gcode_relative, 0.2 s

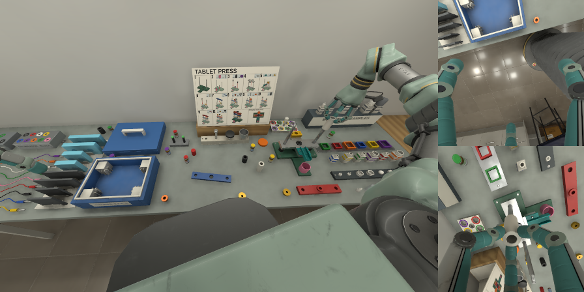R 420 -672 251, -1 2 -100, -41 91 2, 22, tips 0 -18 146, 17 9 146, -16 10 146. L 328 328 451, 0 0 -100, 0 -100 0, 142, tips 0 82 147, 71 -41 147, -71 -41 147. Base. Camera 97 -25 682, 59 -20 -78, -31 -95 0

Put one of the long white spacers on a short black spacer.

T1 G91 G1 X-0.1 Y0.0 Z-38.5 A0.0 B0.0 C0.0 S7.0
